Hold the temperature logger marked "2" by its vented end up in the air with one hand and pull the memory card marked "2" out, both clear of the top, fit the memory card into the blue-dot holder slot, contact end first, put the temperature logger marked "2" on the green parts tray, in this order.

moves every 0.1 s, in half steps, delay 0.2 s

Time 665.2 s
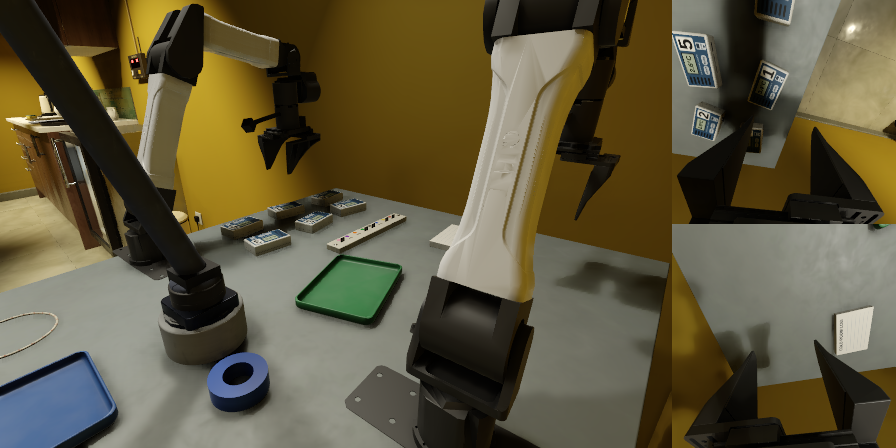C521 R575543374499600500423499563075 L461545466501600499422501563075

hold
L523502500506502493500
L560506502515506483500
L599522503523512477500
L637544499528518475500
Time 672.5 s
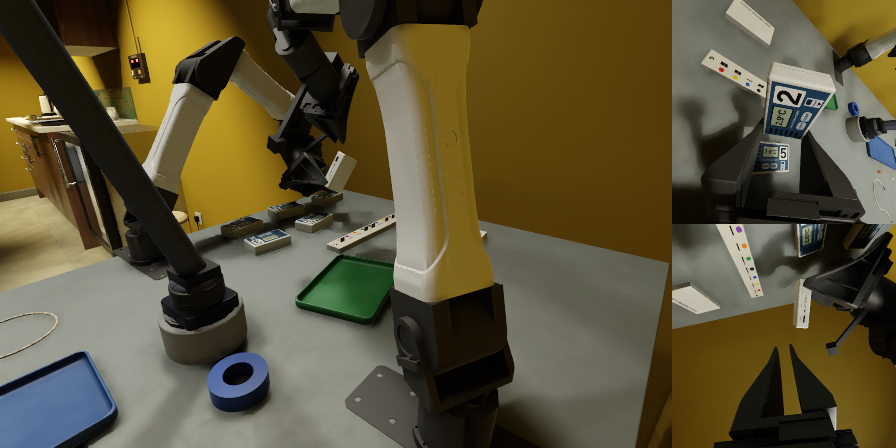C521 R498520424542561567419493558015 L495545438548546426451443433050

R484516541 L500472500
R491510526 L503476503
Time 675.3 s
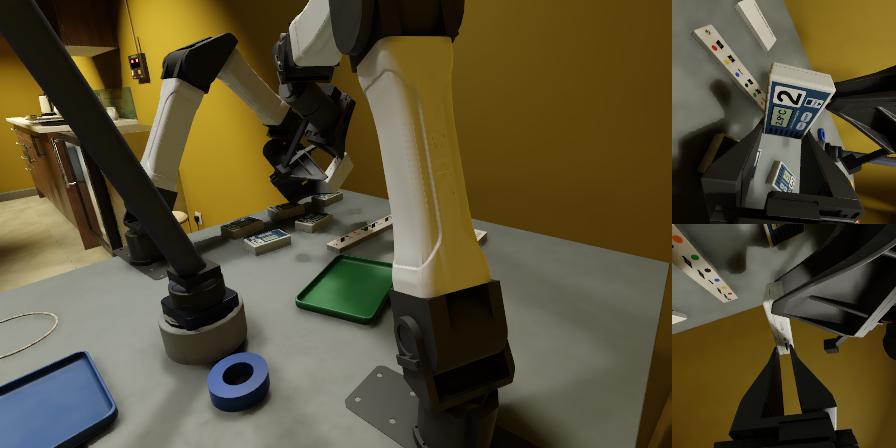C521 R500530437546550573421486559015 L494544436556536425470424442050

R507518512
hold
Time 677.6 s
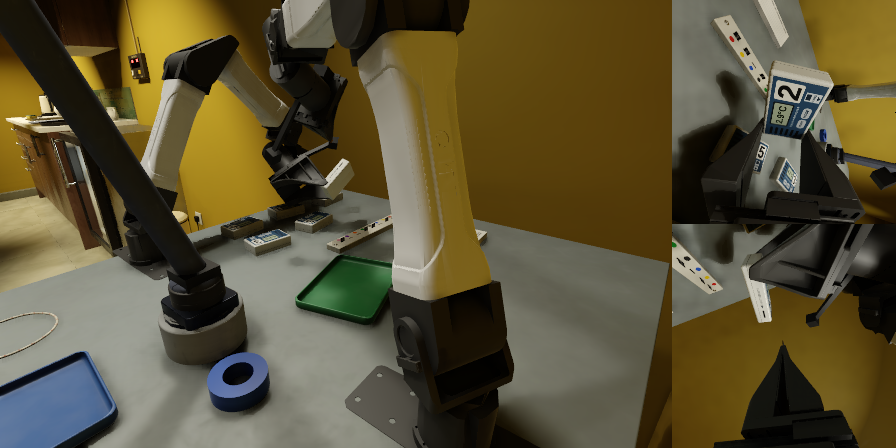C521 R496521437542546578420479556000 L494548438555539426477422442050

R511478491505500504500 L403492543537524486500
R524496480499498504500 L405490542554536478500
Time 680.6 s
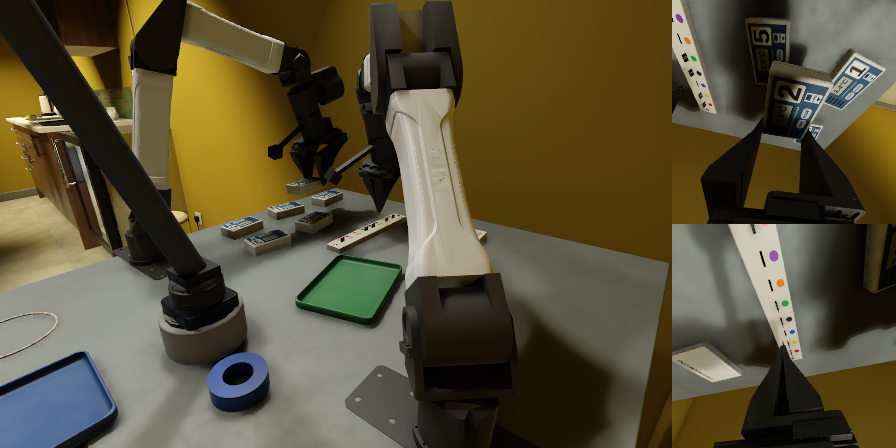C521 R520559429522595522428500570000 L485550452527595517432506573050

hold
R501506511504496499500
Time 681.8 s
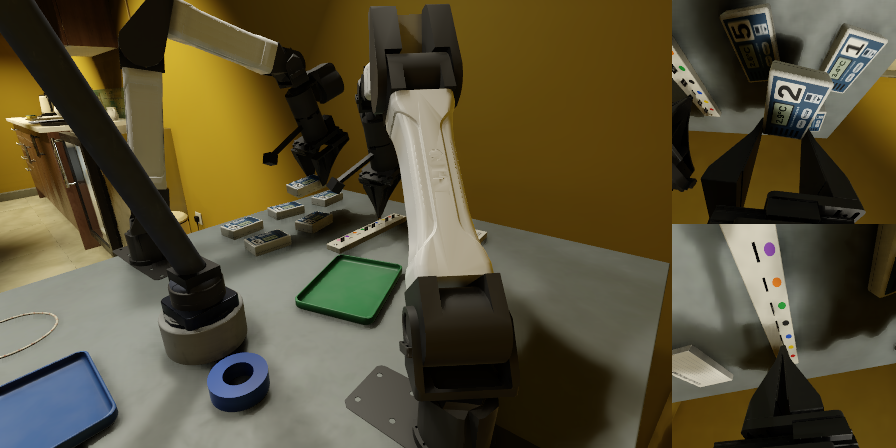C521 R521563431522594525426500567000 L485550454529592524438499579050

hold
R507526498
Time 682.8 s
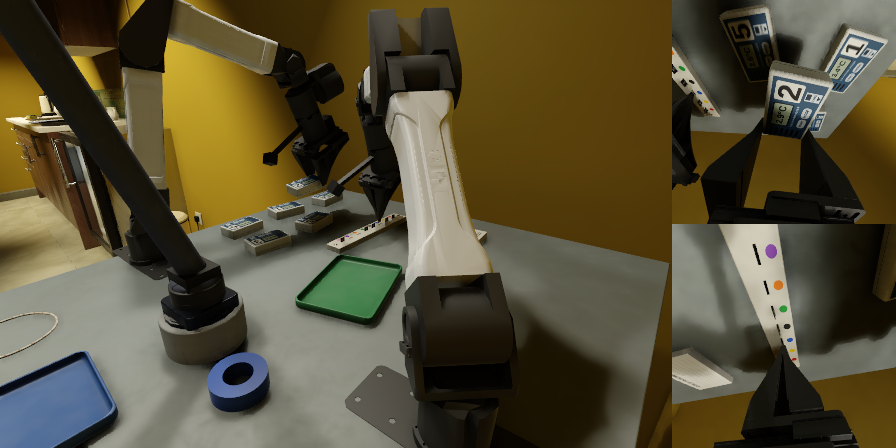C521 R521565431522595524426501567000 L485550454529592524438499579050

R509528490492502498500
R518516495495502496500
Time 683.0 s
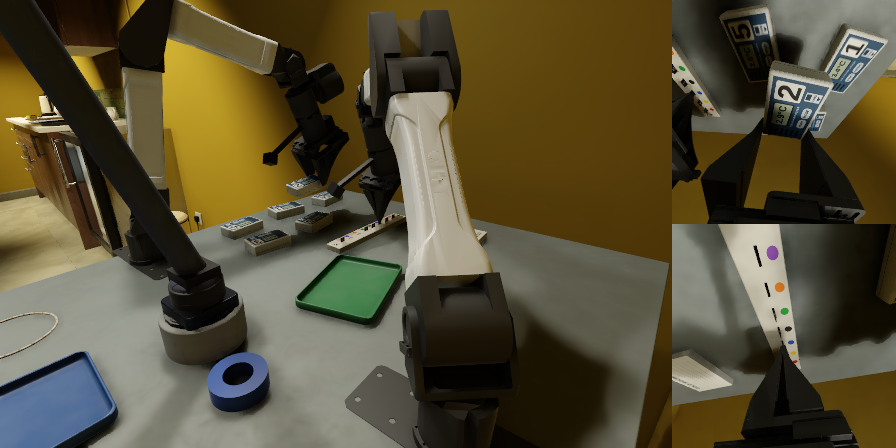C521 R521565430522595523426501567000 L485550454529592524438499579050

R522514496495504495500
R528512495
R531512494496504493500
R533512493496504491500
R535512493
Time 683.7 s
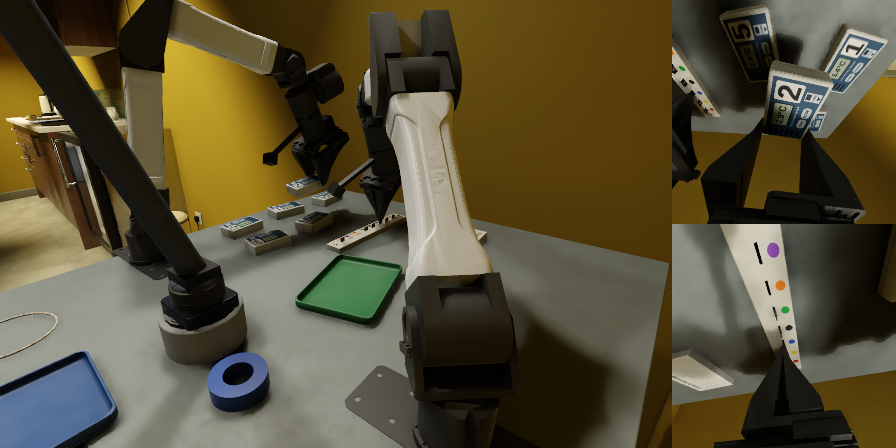C521 R522565431523595523426501567000 L485550454529592524438499579050

R500558471479500500500
R496562470477498502500
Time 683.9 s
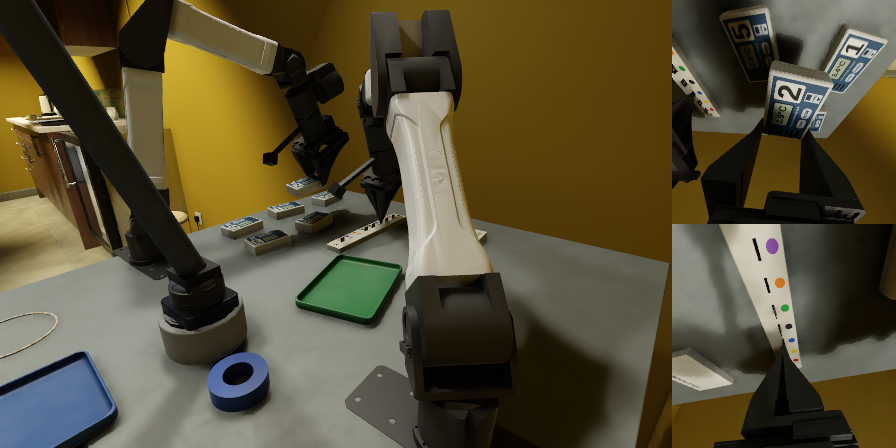C521 R522565431523595523426501567000 L485550454529592524438499579050

R496564470
R497562468
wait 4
R489530474487498503500
R477504477493496504500
R472500475493494504500
R470502473490494506500
R467504470490494507500
R464504467488494507500
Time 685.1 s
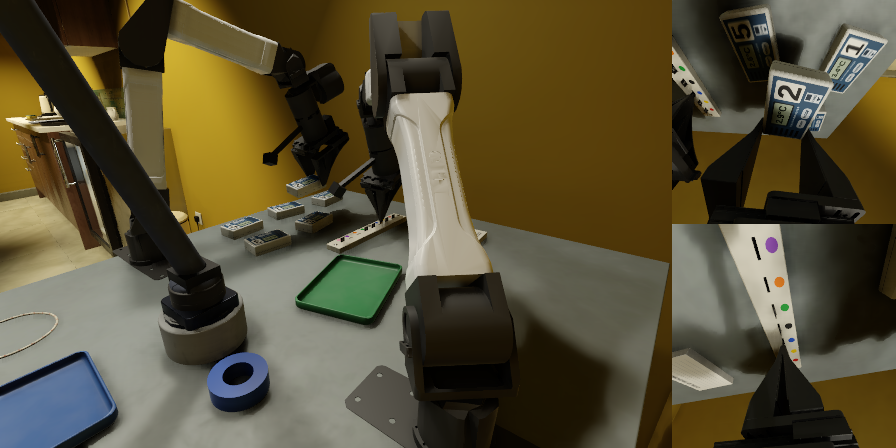C521 R521565431522595524426501567000 L485550454529592524438499579050

R467504468487494509500
R467508468
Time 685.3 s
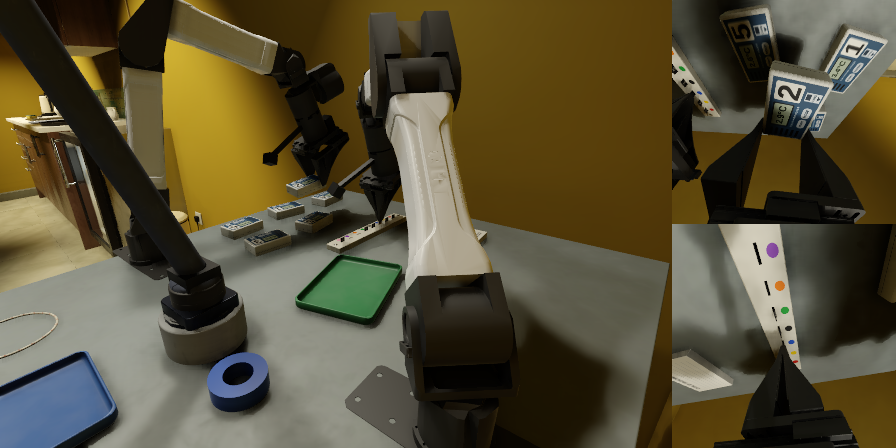C521 R520565430522595523425501566000 L485550454529592524438499579050

R484532468484498504500
R502554469479500500500
R506560471480500498500
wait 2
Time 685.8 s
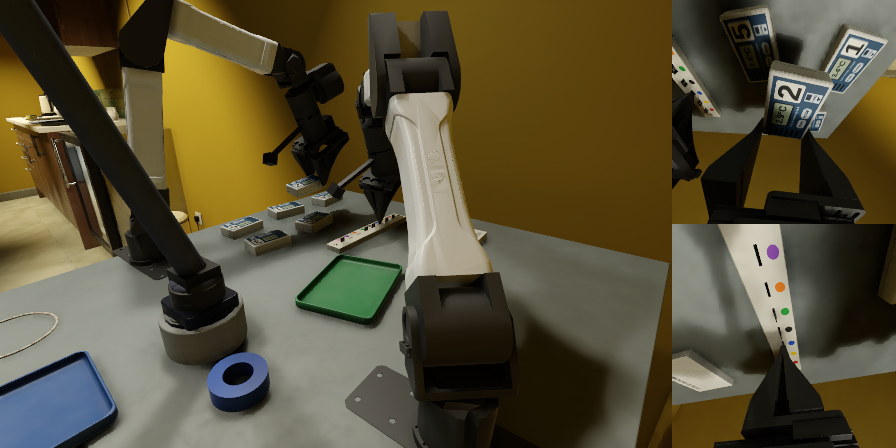C521 R520566430522595523425501566000 L485550454529592524438499579050

hold
R500548469
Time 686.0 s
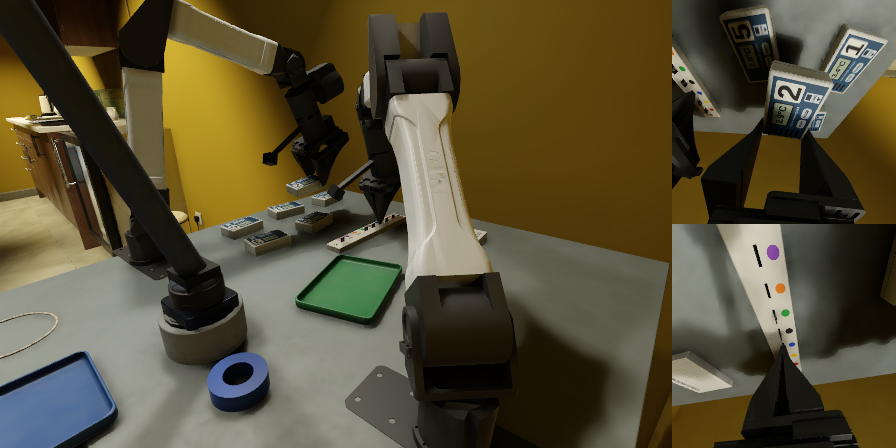C521 R520567430522595522425502567000 L485550454529592524438499579050

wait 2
R499524483490500499500
R497504497498500499515
R496498499500500500500
hold
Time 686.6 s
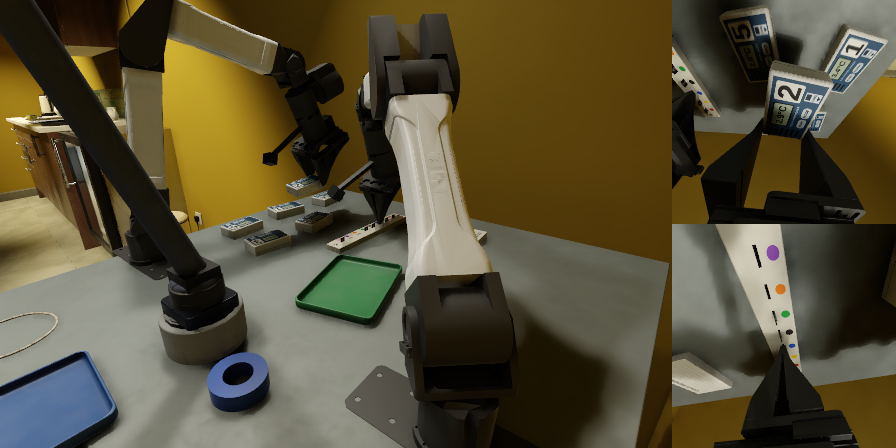C521 R521567430522595522425502567000 L485550454529592524438499579050

hold
hold
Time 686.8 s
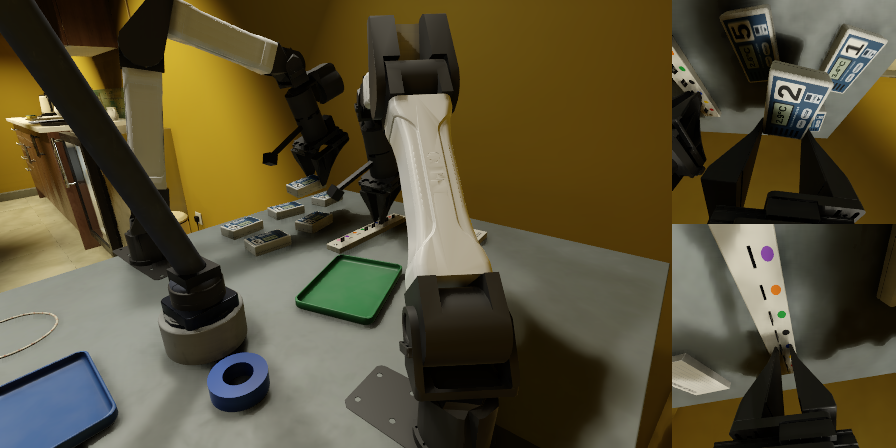C521 R520567431522595524425501567015 L485550454529592524438499579050

hold
R499490487494498498500
R499472483492496500500
R510426478495490503500
R529382471501484504500 L502492499505504497500
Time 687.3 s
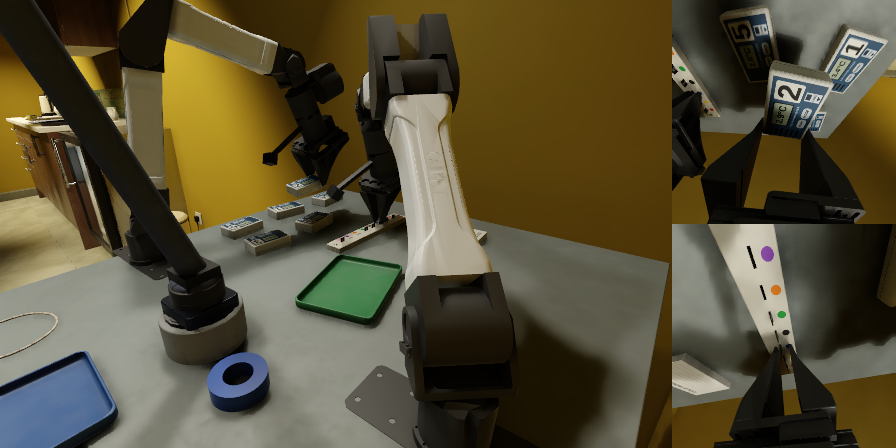C521 R520566431522595523425501567015 L485550454529592524438499579050

R556378457507474506500 L515500477499516502500
R583390432509468507500 L529510450495532505500
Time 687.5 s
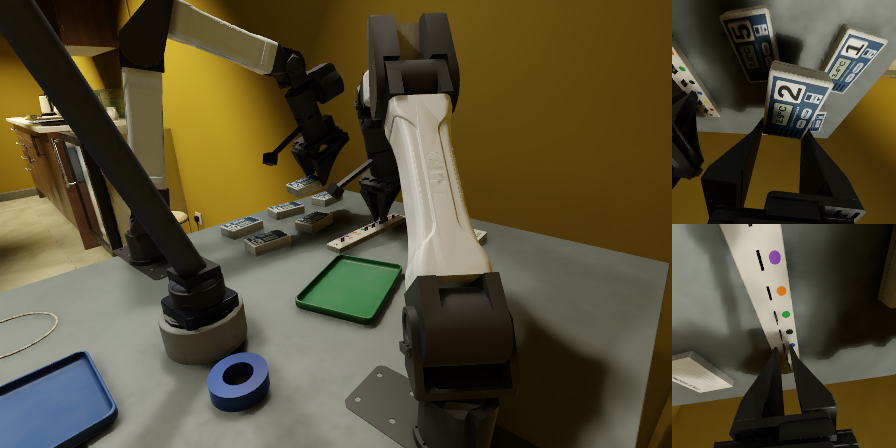C521 R521564430521595521424502565015 L485550453529592524439499579050

R611410407504466507500 L549514414493552509500
R625442381498464506500 L569518380492568512500
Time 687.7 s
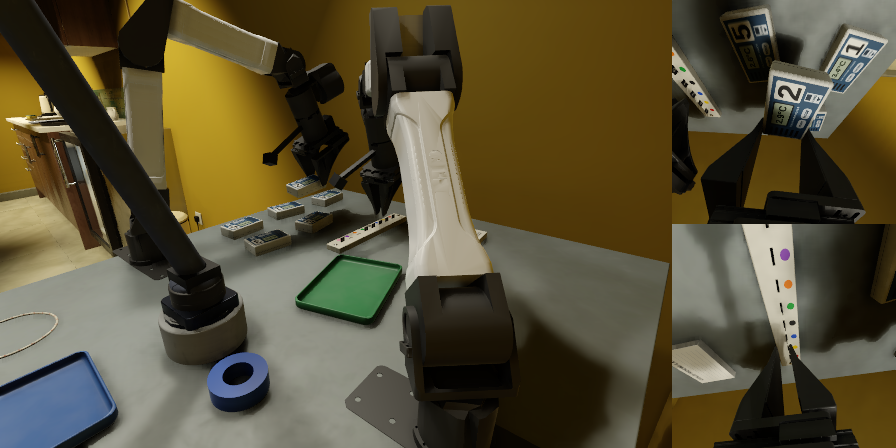C521 R524557427519595524421500562015 L486550452530592524440498580050

R622472374492462506500 L582520357492580514500
R615488372490460506500 L591516347492584512500
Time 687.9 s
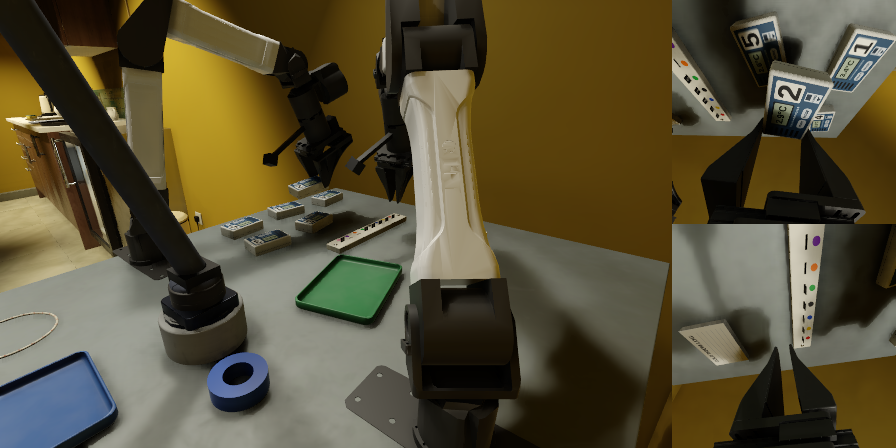C521 R533550419517595525419499558015 L489551446530593520450498587050

R608486366490458507500 L592512349493586510500
R608478366492458508500 L589510353495586511500
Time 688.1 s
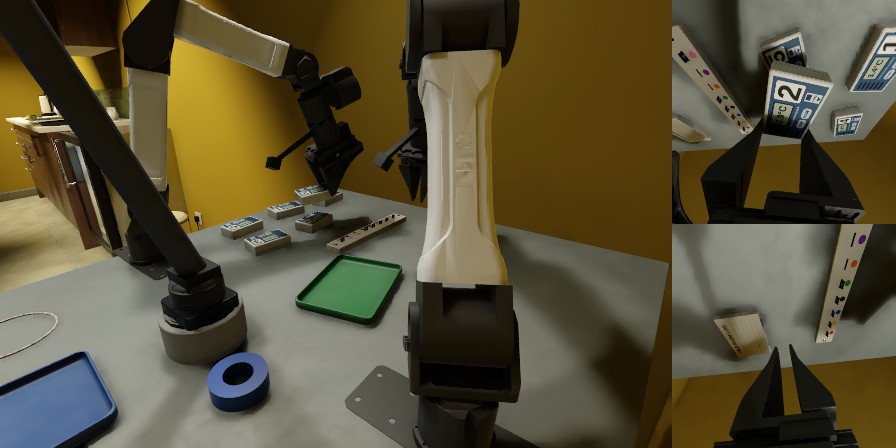C521 R541551410515597521416501554015 L495553436530595513467498594050

R609470369493460509500 L586512356495586511500
R610468375496462507500 L587512354497586512500
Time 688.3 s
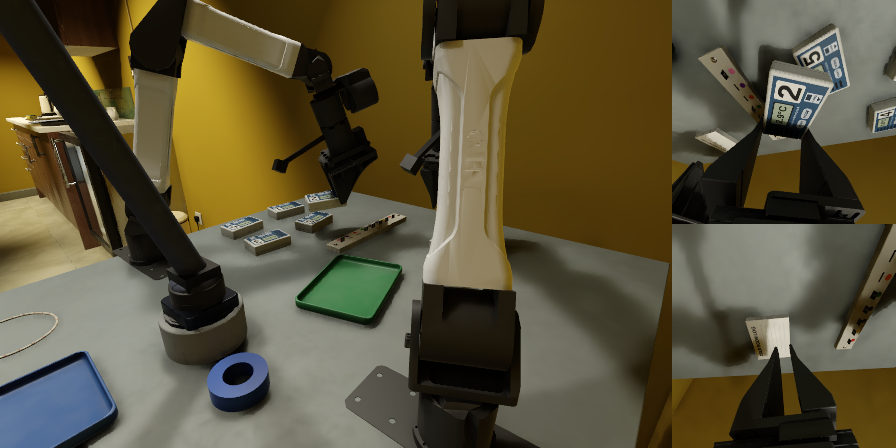C521 R549551400512598518413501548015 L501554426530595506485499599050

R596474386496468507500 L586512350497586512500
R575480403494476507500 L585510351497582512500
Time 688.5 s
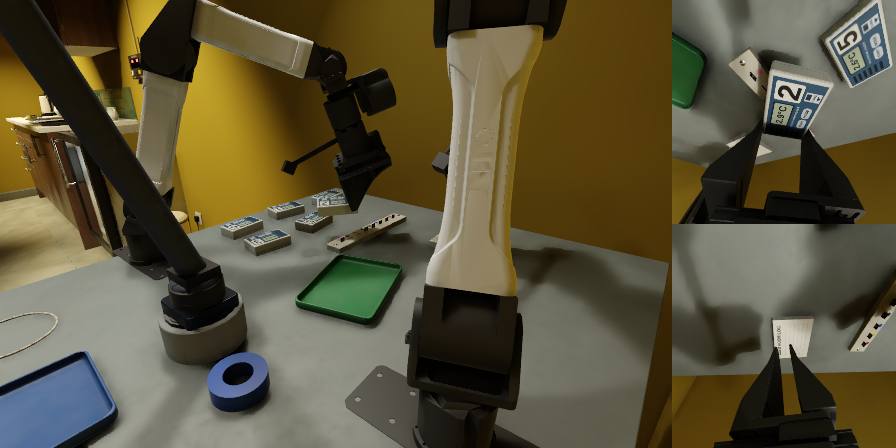C521 R557549392510598518410501544015 L507554416529596500503499600050

R547486430 L575508372495570509500
L561508401496556505500
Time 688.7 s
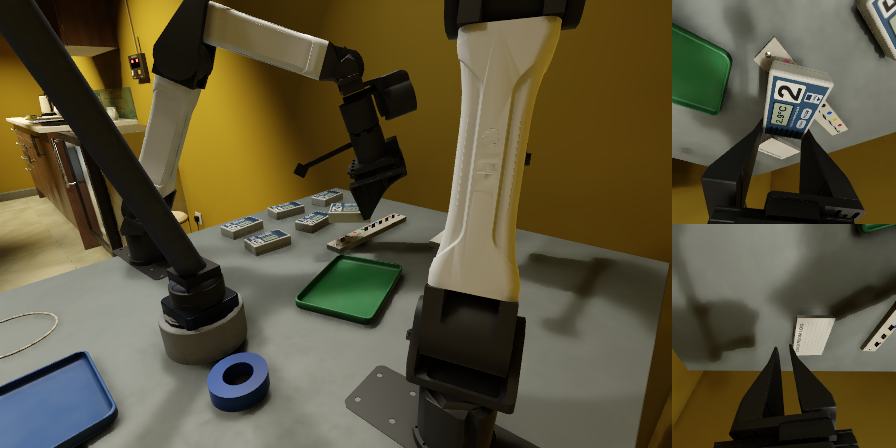C521 R564547385508598518408501540015 L514555406528596495521499598050

R503490474 L536506437
hold
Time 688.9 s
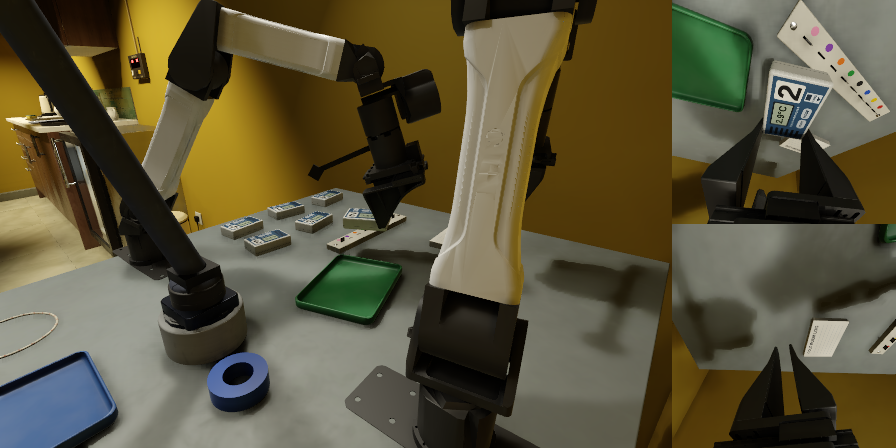C521 R568547382508598517407501538015 L520555397527596490535500594050

L503504488501510504500
hold
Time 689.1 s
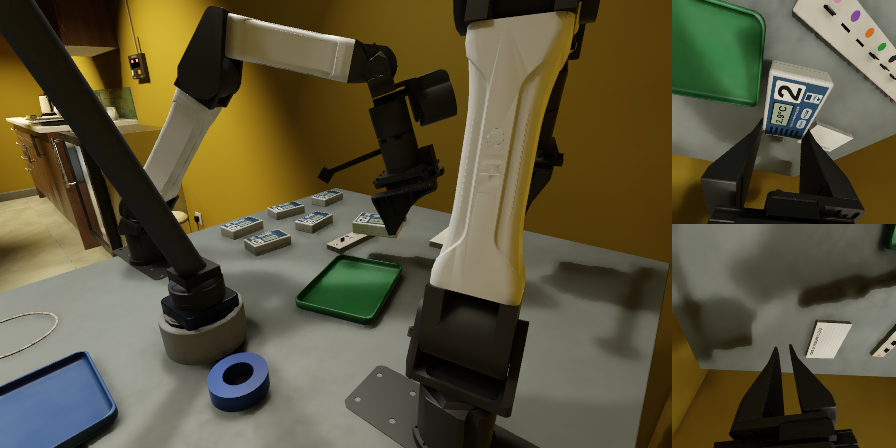C521 R568547381507598516407500536015 L522555394525596488541500591050

hold
L502502499499502502500
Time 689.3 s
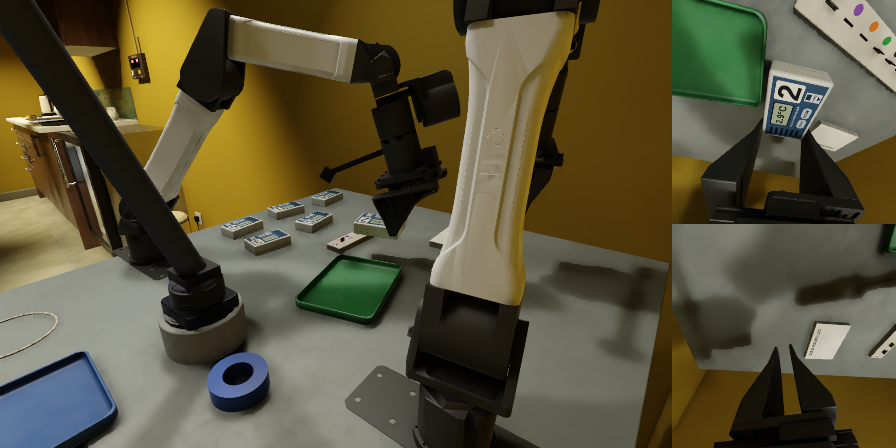C521 R568547381506599516406500535015 L522555393525596488542500591050

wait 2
L496498478499498496500
L490492456498494491500
L476494429496492491500
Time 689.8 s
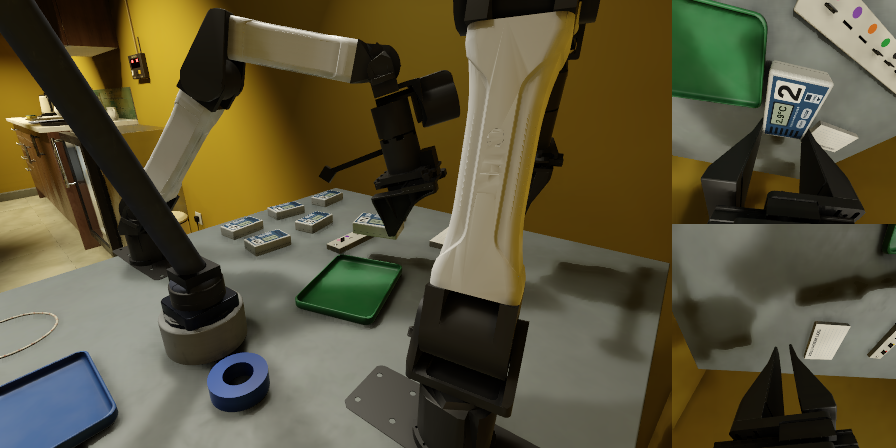C521 R568547381506599516406500535015 L521555393524596488543501590050

L461494402496492491500
L454484383494492490500
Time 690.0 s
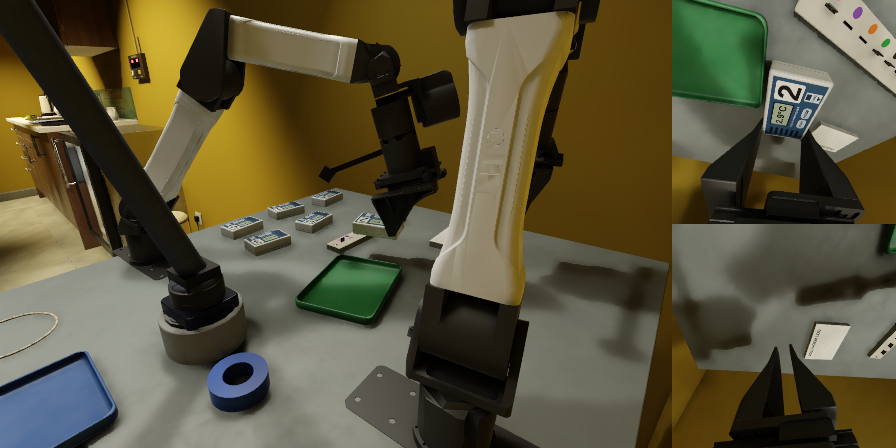C521 R568547381506599516406500535015 L521556392524596488542501591050

L459478380495494488500
L463478396495494488500
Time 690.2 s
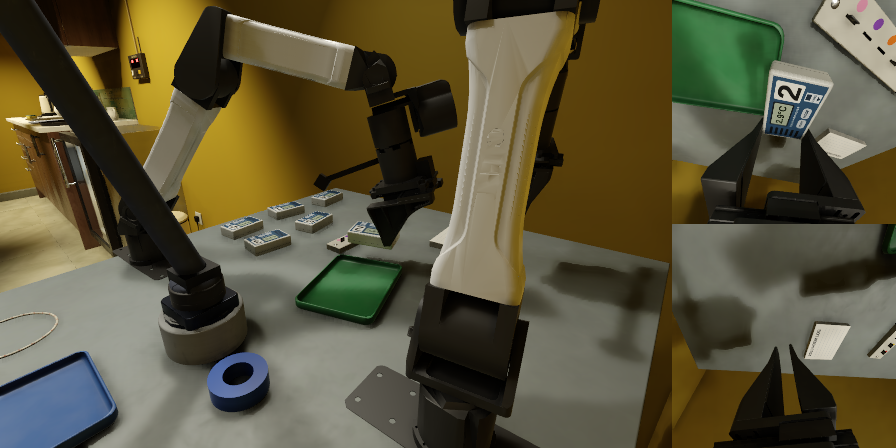C521 R568547381506599516406500535015 L517559386522597488542502591050

L466484420496496491500
L475488449498496493500
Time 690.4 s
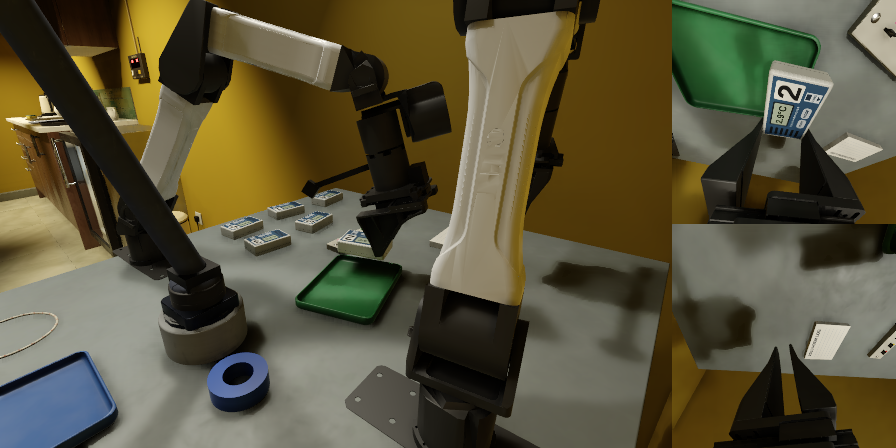C521 R568547381506599516406500535015 L513558377524596486542503591050

hold
L496486491500496494500
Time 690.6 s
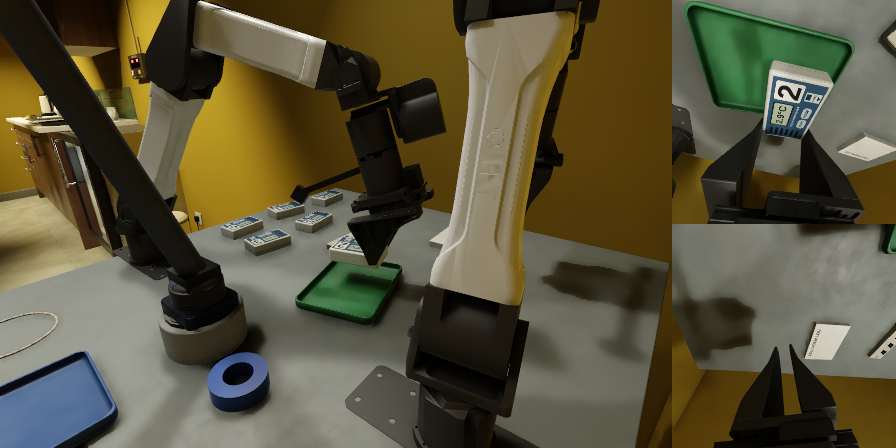C521 R568547381506599516406500535015 L510558371524596485543503590050

L502482499
hold
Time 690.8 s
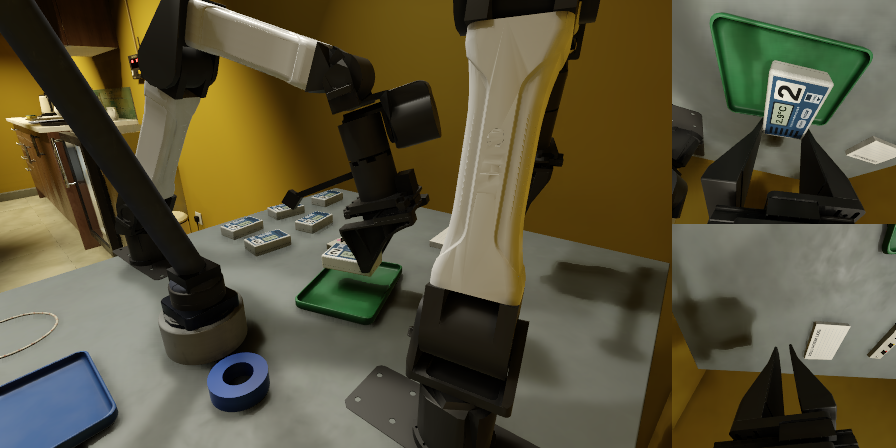C521 R568547381506599516406500535015 L508559369523596485542504590050

hold
L503506497499498498500
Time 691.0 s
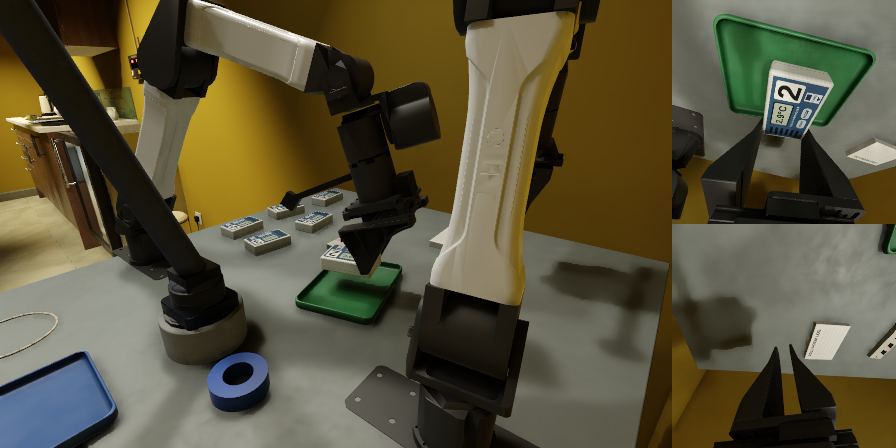C521 R568547381506599516406500535015 L508559369523596485542504591050

L504530493497500503500
L505544489496498505500
L503554488
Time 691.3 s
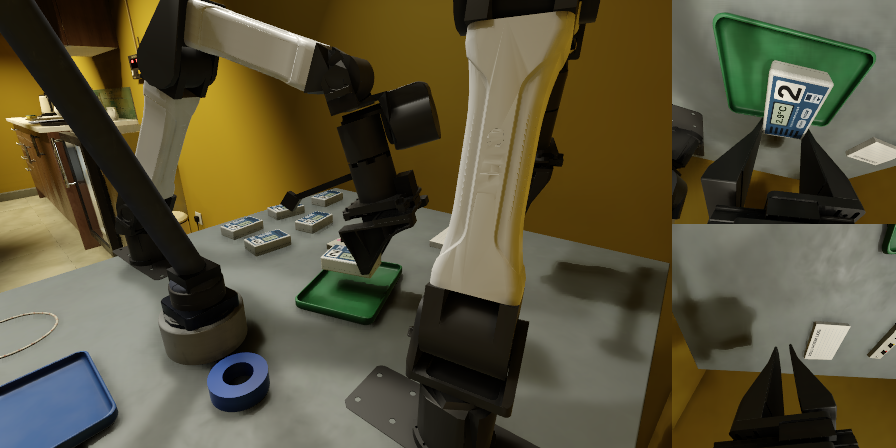C521 R568547381506599516406500535015 L509559369524596485542504591050

L503560488
L500560492498498508500
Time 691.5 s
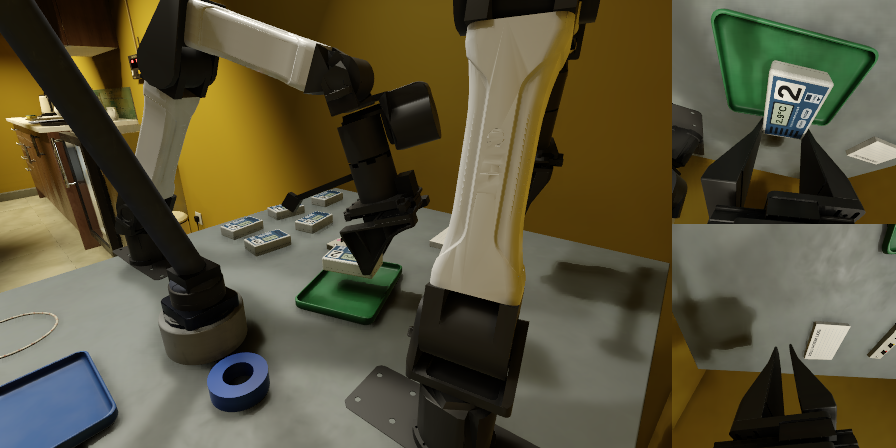C521 R568547381506599516406500535015 L509560368524596484542504591050

L498554493
L497548495
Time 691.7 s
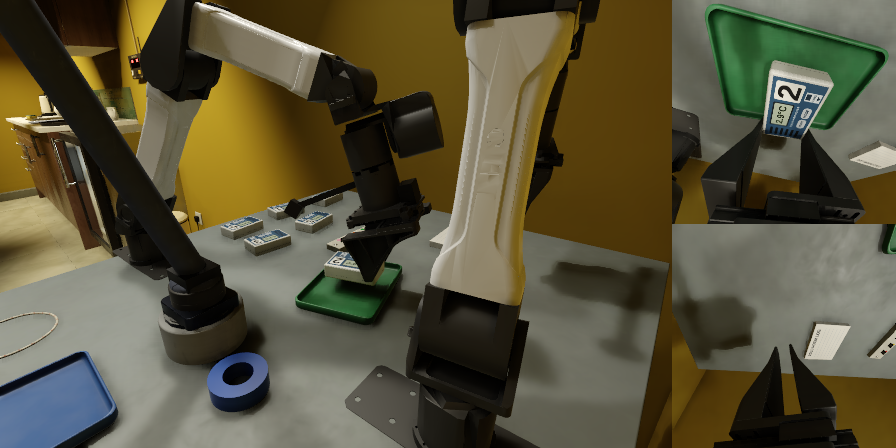C521 R568547381506599516406500535015 L509563368522596485542505591050

L497544495
L493542496499500504500
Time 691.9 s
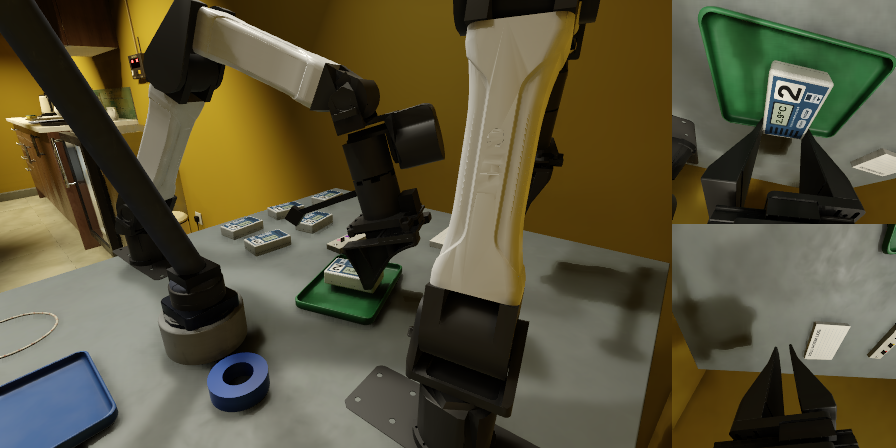C521 R568547381506599516406500535015 L509565368522596485542505591050

L492538498
hold
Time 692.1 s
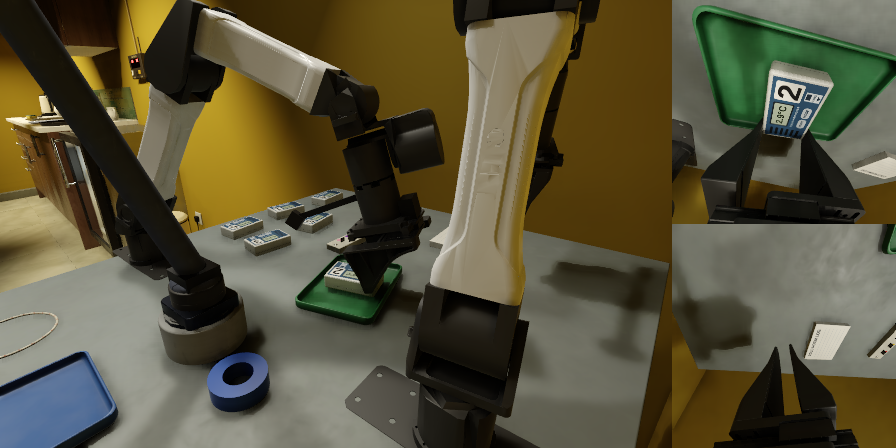C521 R568547381506599516406500535015 L509567368522596485542505591050

hold
L496516499499500502500
L500504500500500500516
L500502500
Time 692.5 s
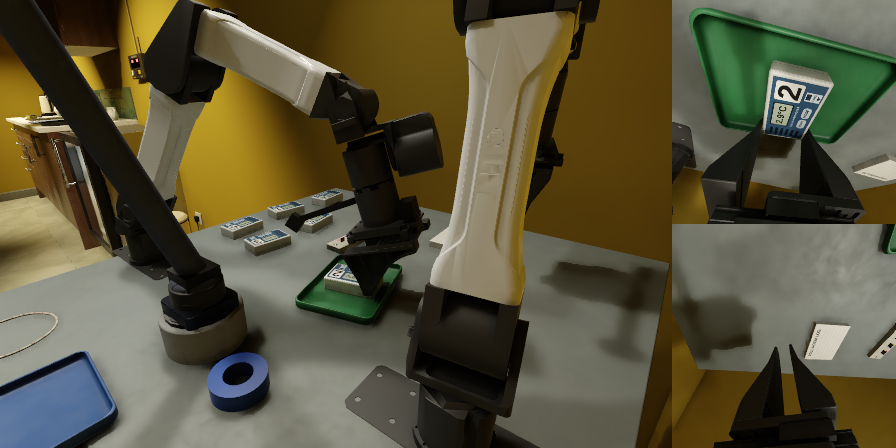C521 R568547381506599516406500535015 L509567368522596485542505591050

hold
hold
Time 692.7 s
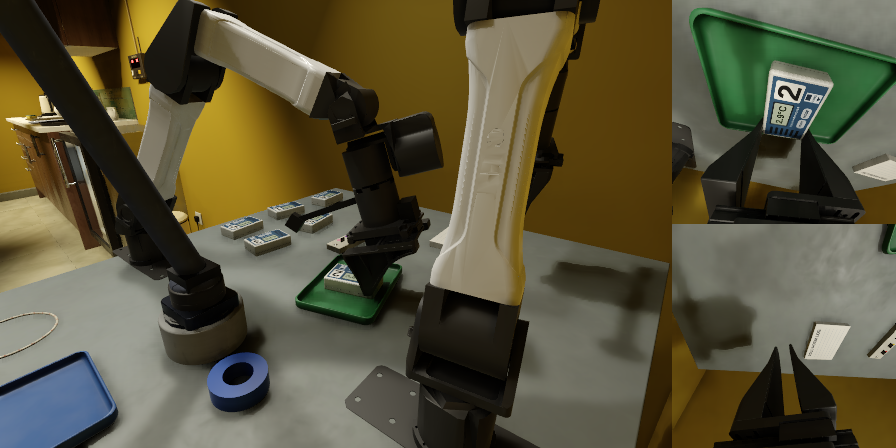C521 R568547381506599516406500535015 L509567368522596485542505591066

L498498499
L493476502
L489450503501500502500
L483416508501500504500
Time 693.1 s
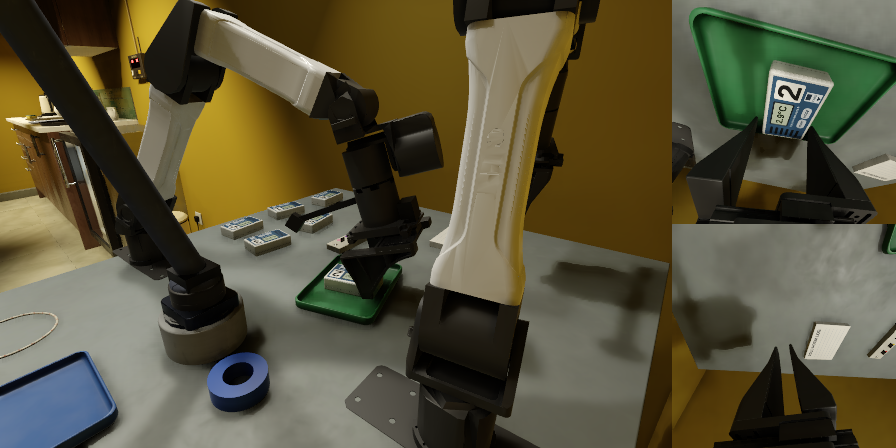C521 R568547381506599516406500535015 L509567368522596485542505591066

L480382511
L478356512499500498500
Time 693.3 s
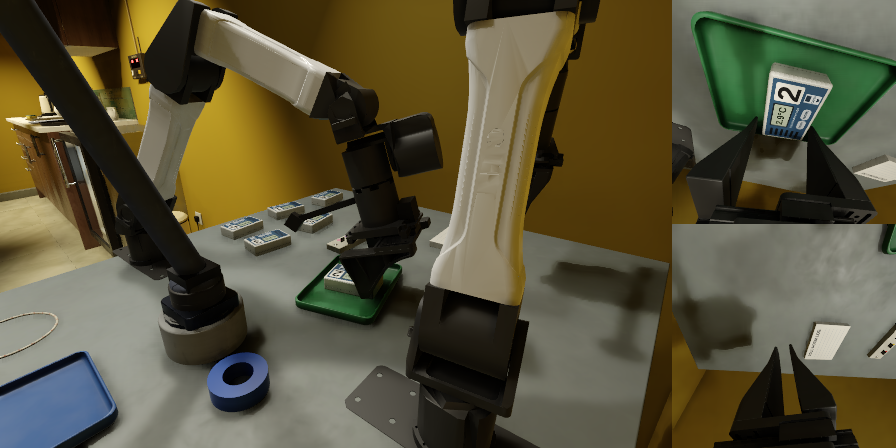C521 R568547381506599516406500535015 L508566368520597485541505591066

L468348516496500493500
L460360518
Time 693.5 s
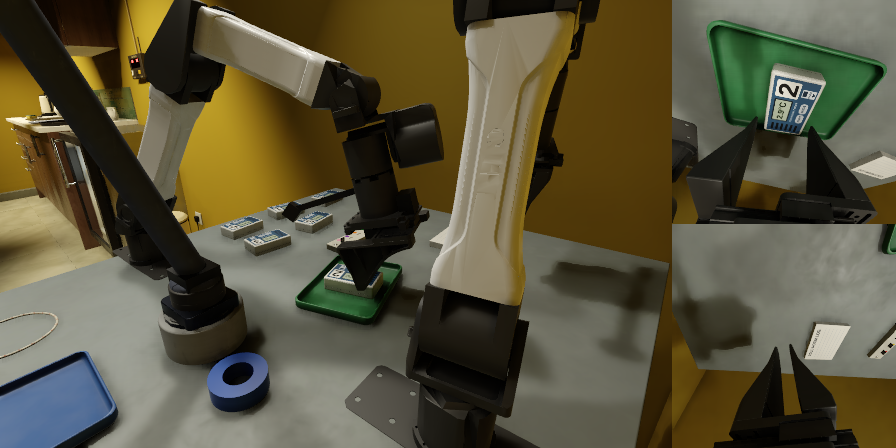C521 R568547381506599516406500535015 L508560369520597485541505591066

L458386517497502495500
L467420516497502497500
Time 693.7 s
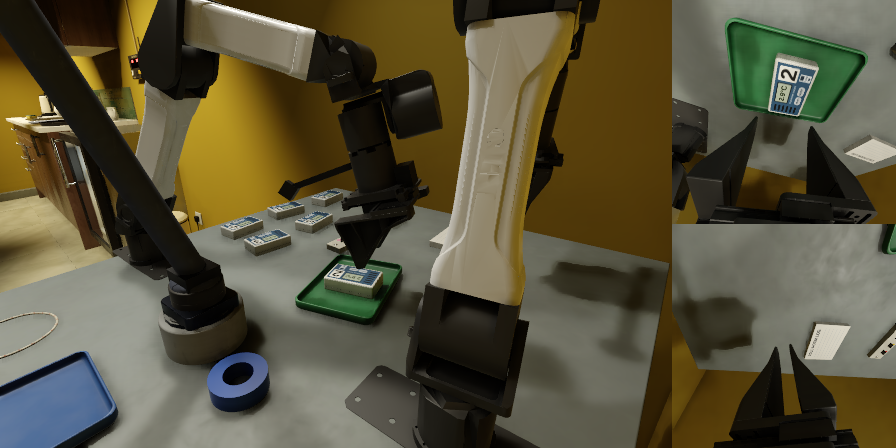C521 R568547381506599516406500535015 L507550370522596485541505591066

hold
hold
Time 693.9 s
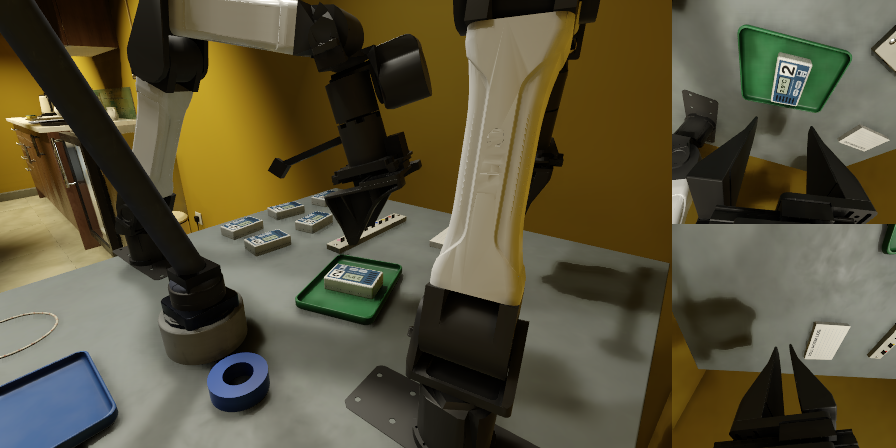C521 R568547381506599516406500535015 L504544371523596484541505591066

hold
hold
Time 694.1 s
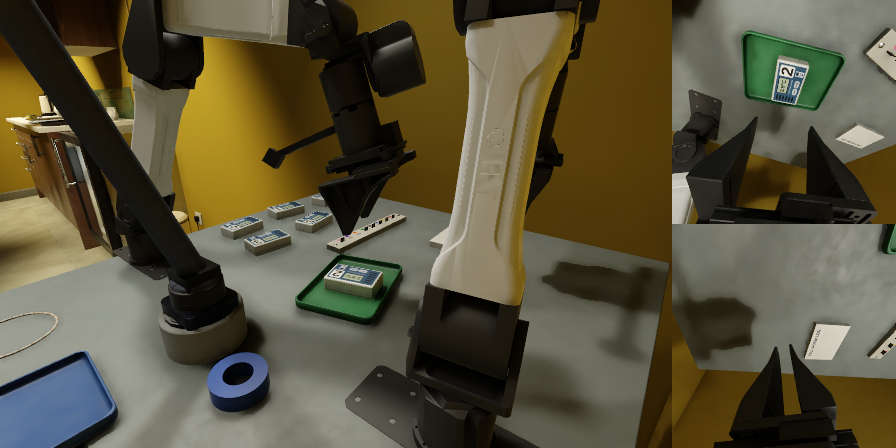C521 R568547381506599516406500535015 L503543371522596484542505591066

hold
hold
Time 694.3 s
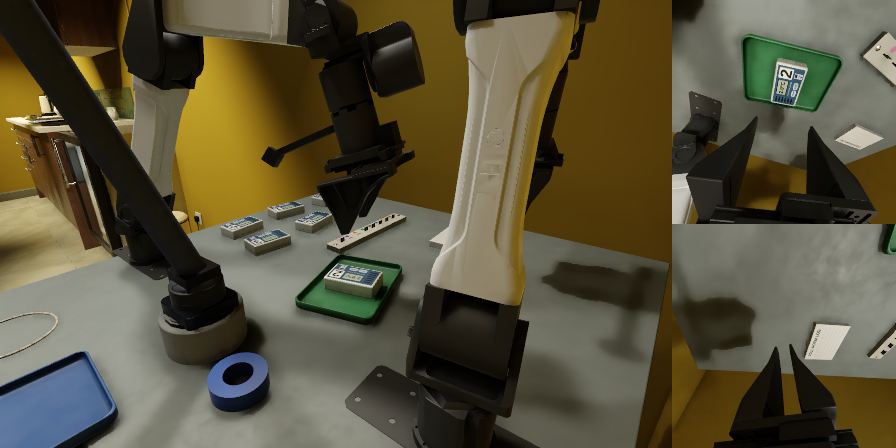C521 R568547381506599516406500535015 L503543371522596484542505591066

L499478502497500495500
hold
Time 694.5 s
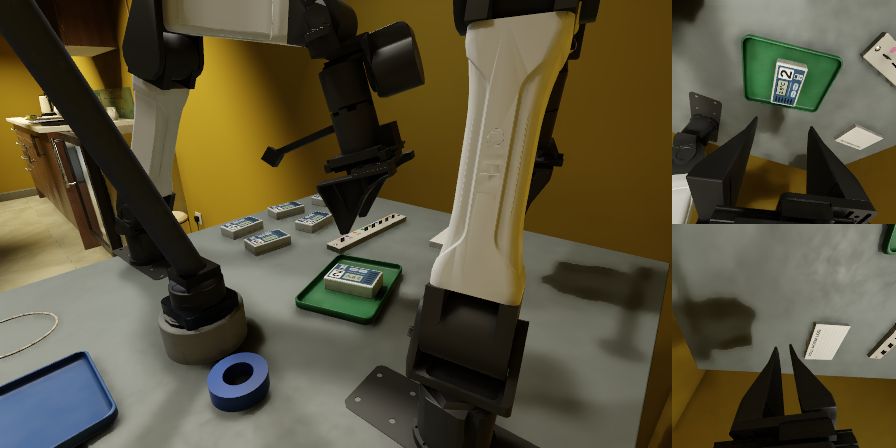C521 R568547381506599516406500535015 L502543371522596484542505591066

hold
hold
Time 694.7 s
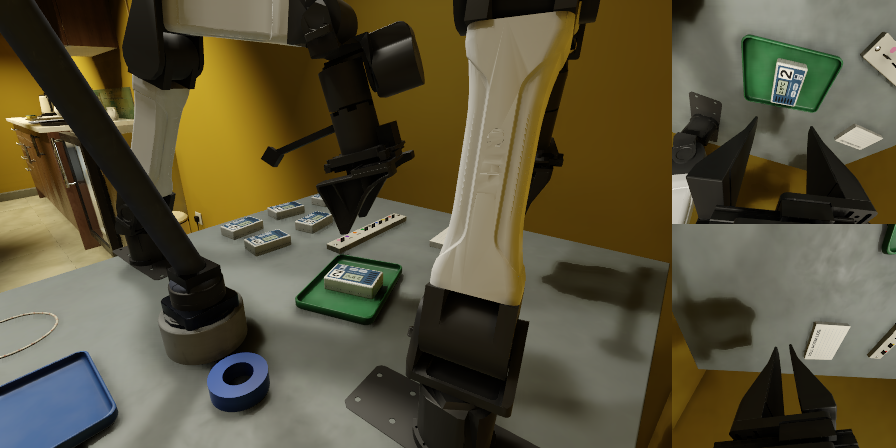C521 R568547381506599516406500535015 L502543371522596484542505591066

hold
hold
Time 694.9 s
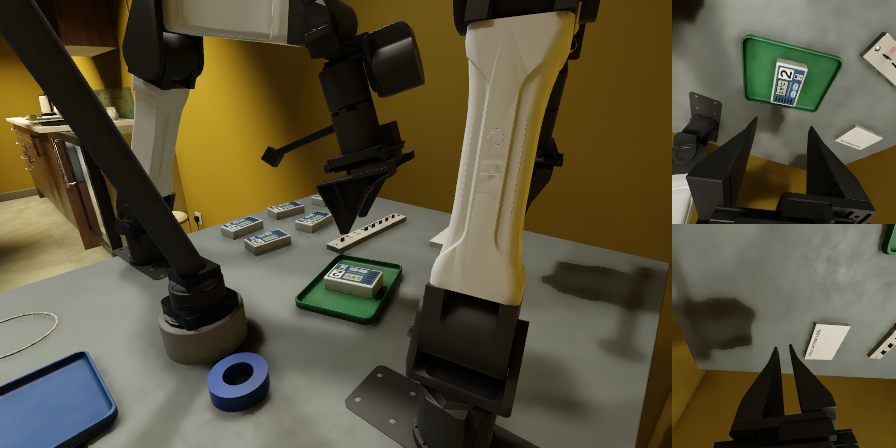C521 R568547381506599516406500535015 L502543371522596484542505591066

done
